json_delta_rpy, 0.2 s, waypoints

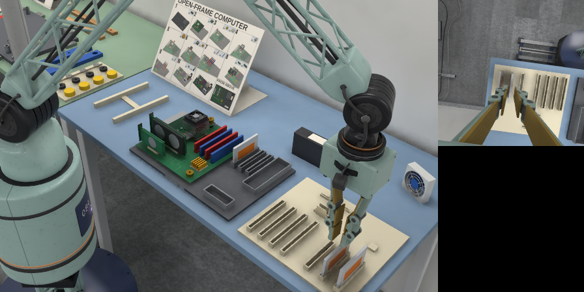R 793 -281 906, 0 0 -100, -71 71 0, 19. Base. Camera 521 -1058 1744, 0 79 -61, 100 0 1

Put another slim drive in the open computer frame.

{"arm": {"position": {"x": 0.9, "y": 0.0, "z": -9.9}}, "base": {"forward": -0.1, "left": 0.1, "turn_left": 0.0}}
